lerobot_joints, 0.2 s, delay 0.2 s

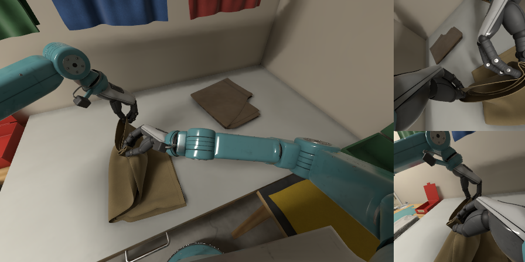R joints 53 24 -73 115 21 -42 101, 418 122 986, -13 84 -53, 98 19 6, 6, tips 15 44 124, 22 64 125, 4 65 125. L joints 87 33 -78 83 84 -74 -18, 551 146 987, -5 27 -96, -41 87 26, 0, tips 17 -49 123, 22 -63 125, 5 -53 125. Torso joints 318. Base. Head -12 50. Camera 140 -16 1370, 63 -13 -77, -21 -98 0
{"right_j1.pos": 53.3, "right_j2.pos": 23.5, "right_j3.pos": -72.7, "right_j4.pos": 114.9, "right_j5.pos": 20.9, "right_j6.pos": -42.4, "right_j7.pos": 100.6, "right_grip.pos": 6, "right_thumb_x.pos": 14.8, "right_thumb_y.pos": 43.7, "right_thumb_z.pos": 123.8, "right_index_x.pos": 21.9, "right_index_y.pos": 63.8, "right_index_z.pos": 125.1, "right_middle_x.pos": 3.5, "right_middle_y.pos": 64.8, "right_middle_z.pos": 124.7, "left_j1.pos": 87.3, "left_j2.pos": 33.1, "left_j3.pos": -78.2, "left_j4.pos": 83.1, "left_j5.pos": 84.3, "left_j6.pos": -73.8, "left_j7.pos": -17.9, "left_grip.pos": 0, "left_thumb_x.pos": 16.7, "left_thumb_y.pos": -49.4, "left_thumb_z.pos": 123.4, "left_index_x.pos": 21.9, "left_index_y.pos": -63.2, "left_index_z.pos": 124.7, "left_middle_x.pos": 4.7, "left_middle_y.pos": -53.1, "left_middle_z.pos": 125.0, "t1.pos": 318.5, "forward.pos": 0.0, "left.pos": 0.0, "turn_left.pos": 0.0, "pan.pos": -11.9, "tilt.pos": 50.0}

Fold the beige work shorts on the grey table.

{"right_j1.pos": 45.9, "right_j2.pos": 30.9, "right_j3.pos": -71.8, "right_j4.pos": 111.2, "right_j5.pos": 19.9, "right_j6.pos": -26.0, "right_j7.pos": 98.8, "right_grip.pos": 0, "right_thumb_x.pos": 19.9, "right_thumb_y.pos": 75.1, "right_thumb_z.pos": 106.4, "right_index_x.pos": 20.2, "right_index_y.pos": 42.2, "right_index_z.pos": 116.8, "right_middle_x.pos": 4.2, "right_middle_y.pos": 53.5, "right_middle_z.pos": 120.2, "left_j1.pos": 85.0, "left_j2.pos": 24.4, "left_j3.pos": -81.3, "left_j4.pos": 76.6, "left_j5.pos": 79.0, "left_j6.pos": -72.0, "left_j7.pos": -15.5, "left_grip.pos": 0, "left_thumb_x.pos": 19.3, "left_thumb_y.pos": -79.4, "left_thumb_z.pos": 106.3, "left_index_x.pos": 20.2, "left_index_y.pos": -43.2, "left_index_z.pos": 116.8, "left_middle_x.pos": 5.0, "left_middle_y.pos": -41.7, "left_middle_z.pos": 118.6, "t1.pos": 318.5, "forward.pos": 0.0, "left.pos": 0.2, "turn_left.pos": 0.0, "pan.pos": -11.9, "tilt.pos": 49.9}
